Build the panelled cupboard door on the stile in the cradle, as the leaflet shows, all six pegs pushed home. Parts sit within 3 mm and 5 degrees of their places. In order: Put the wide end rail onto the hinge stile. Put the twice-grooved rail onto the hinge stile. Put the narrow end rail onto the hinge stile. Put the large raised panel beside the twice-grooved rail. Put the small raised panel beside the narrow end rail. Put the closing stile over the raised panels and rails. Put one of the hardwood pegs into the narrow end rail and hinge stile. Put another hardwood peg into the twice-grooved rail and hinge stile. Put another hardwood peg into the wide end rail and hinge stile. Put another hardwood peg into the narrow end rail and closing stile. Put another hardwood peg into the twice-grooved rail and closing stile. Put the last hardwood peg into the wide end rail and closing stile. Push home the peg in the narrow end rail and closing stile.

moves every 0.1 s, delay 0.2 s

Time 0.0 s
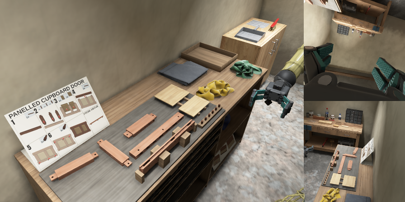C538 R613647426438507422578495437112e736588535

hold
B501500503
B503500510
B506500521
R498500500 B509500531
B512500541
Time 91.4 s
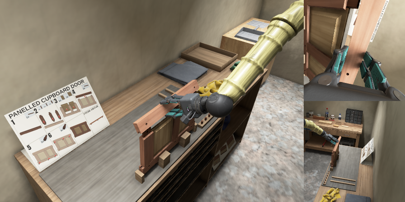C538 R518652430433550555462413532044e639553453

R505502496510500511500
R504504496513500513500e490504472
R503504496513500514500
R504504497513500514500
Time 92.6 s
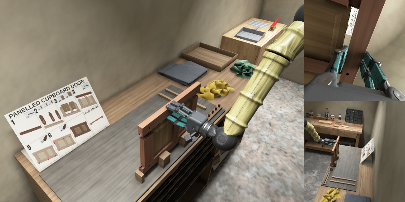C538 R522655428423499564501400500044e629562435

hold
hold
hold
hold
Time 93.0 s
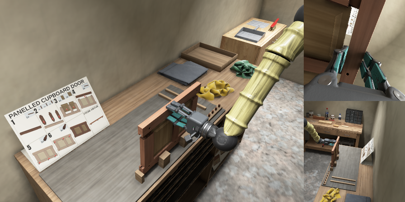C538 R522656428423499564501400500044e629563434

hold
R501499499
R502498497
R501500497
R501503499
R500506500
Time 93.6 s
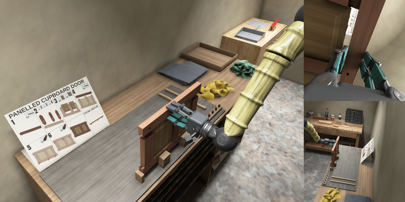C538 R522655427423499564501400500044e629562434

R500505500
R500503500
hold
hold
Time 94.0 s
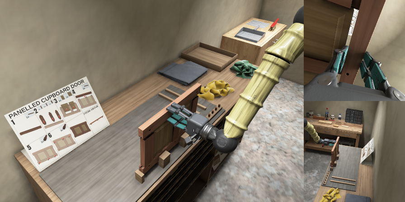C538 R522657427423499564501400500044e628564433

hold
R500503500e499503504
R501506500
R500510500
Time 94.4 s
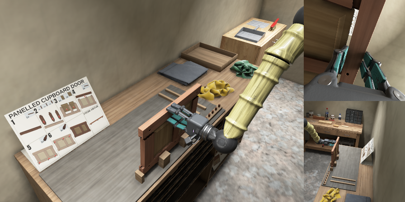C538 R522658427423499564501400500044e628564433

R500513500
hold
hold
hold
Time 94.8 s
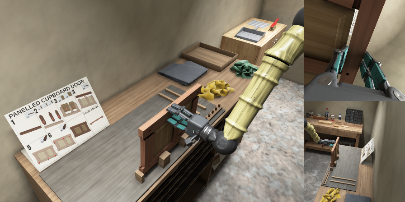C538 R522658427423497564502400498044e627565433

R499510501
R499507501
R499504501
R500503501
R500505501
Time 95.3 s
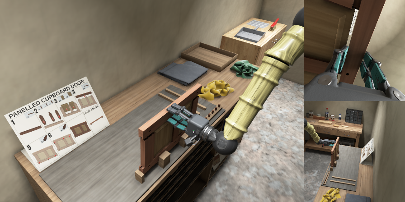C538 R522658427423497564502400498044e628565433

R500509501
R501512500
R501514500499500498500
hold
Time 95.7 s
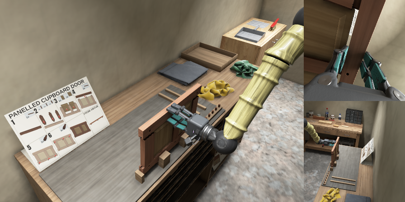C538 R522658427423498564502400499044e628565433

hold
R500511500
R501508500e500501506
R501505500
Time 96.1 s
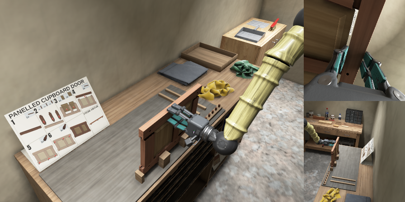C538 R522658427423497564502400498044e627565432

R501503500
R501506500
R501509500
R500512501
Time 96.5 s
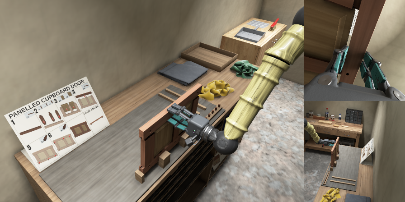C538 R523658427423498564501400499044e628565433

R499514502
hold
hold
R499511502
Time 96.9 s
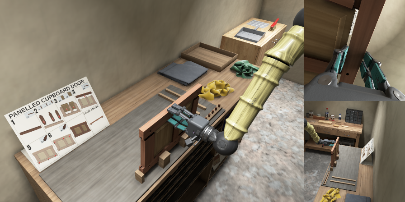C538 R523658427424497564502400498044e627565433

R498508502
R498504502
R498502502
R499505501
R500509501
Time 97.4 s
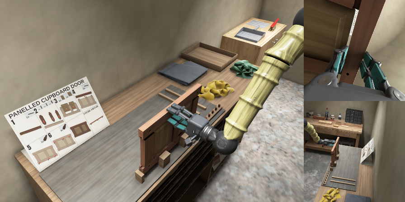C538 R522658427423498564501400498044e628565433

R501512499
R502514499e495507503
hold
hold
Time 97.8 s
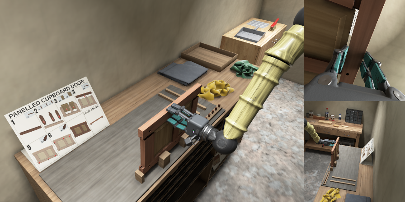C538 R522658427423498564501400498044e628565433

R499514501
hold
R499513501
R500511501
R500508500
R501504500
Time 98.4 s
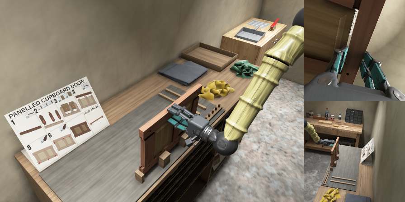C538 R523658427424497564502400498044e627565433

R501502500
R501505500
R501509500
R500512501
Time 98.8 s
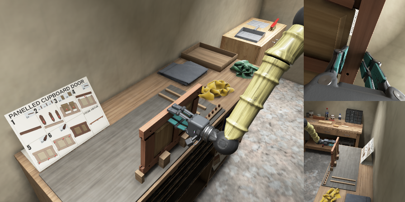C538 R523658426423499564501400499044e628564433

R498513502
R498514502
hold
hold
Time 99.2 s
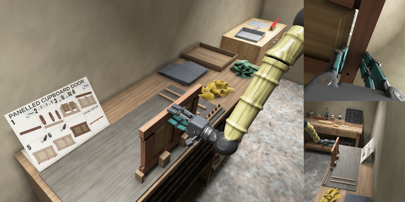C538 R523658427424497564502400498044e627565433

R499506501
R498500501e504496508
R497497503498500498500e504495509
R497495503498500498500
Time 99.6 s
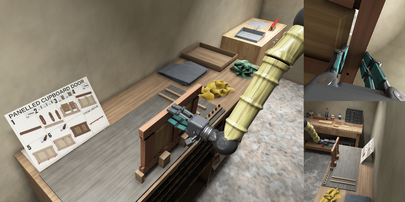C538 R522658427423498564501400498044e627565433

R496495503
R496497503499500499500
hold
R499499501
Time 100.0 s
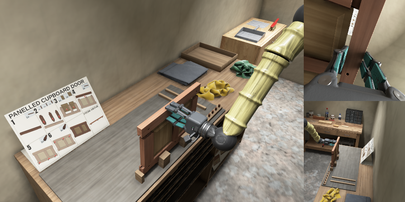C538 R521656428424502564498400501044e629563436

hold
hold
hold
hold
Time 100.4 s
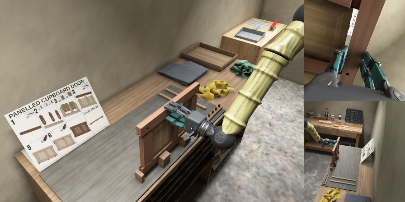C538 R520656429424503564498400502045e629563436

hold
hold
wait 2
R503501497501500501500
R505503495502499502514
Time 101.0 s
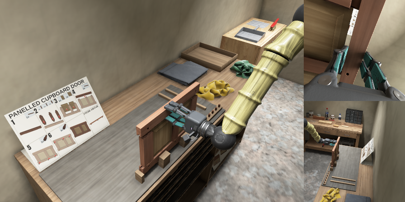C538 R520656429424503564498400502045e629563436

R504502496
R502501498
R502500499501501501487
R504500497
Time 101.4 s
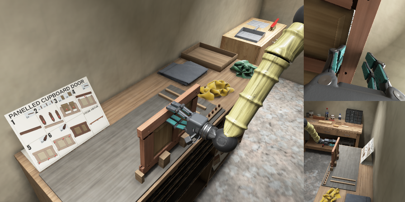C538 R521657427423500564500400500059e629564435

R504500496502500502500
R504499496
R503500498
hold
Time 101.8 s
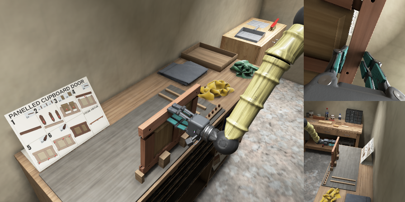C538 R523657426423497564502400498046e628564433

hold
hold
R498500502499500499500
R496500503498500497490
R497500503498500497460
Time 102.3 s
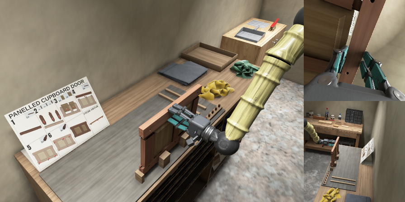C538 R523657426423498564502400498046e628564432

R499499501499500499490
R500499499500500500490
R501500499501500500490
R501502500
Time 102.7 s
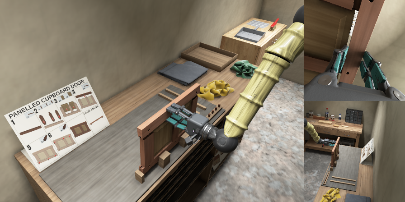C538 R522658427423501564499400501045e629563434

R500504500
R500506500e497505502
R500507500
R501507500500500500500
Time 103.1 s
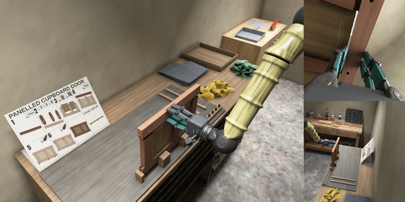C538 R522659427423500564500400500045e628564434

R500506499
hold
R500501500
hold
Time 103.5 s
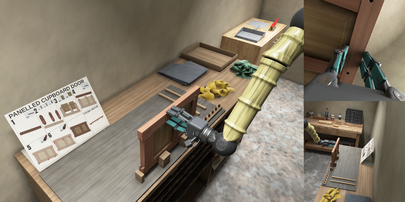C538 R522661427423500564500400500045e627566434

hold
R501501500500500499515
R501501500500500499510
hold
R500499500
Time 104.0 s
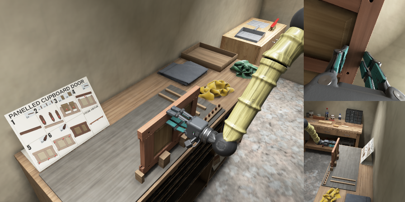C538 R522661427423500564500400500050e627566434

hold
hold
hold
R517502499497502499500
R535505500493504499495e508489513
